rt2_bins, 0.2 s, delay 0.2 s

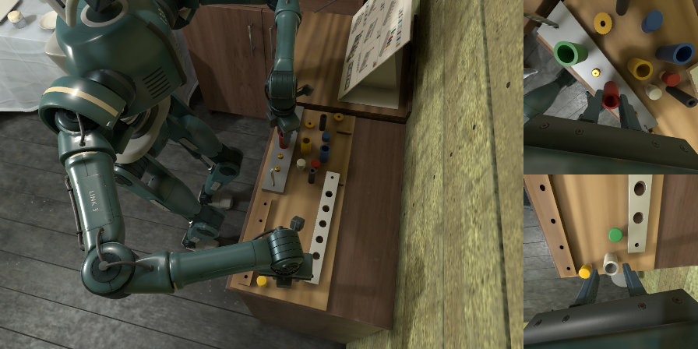R 498 -371 88, 0 0 -100, 99 13 0, 42. L 407 28 79, 0 0 -100, 61 -79 0, 29. Base. Camera 543 -555 917, -18 46 -87, 97 24 -7

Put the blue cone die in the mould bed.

0 128 128 128 128 128 128 158 128 128 129 128 128 128 165 128 128 128
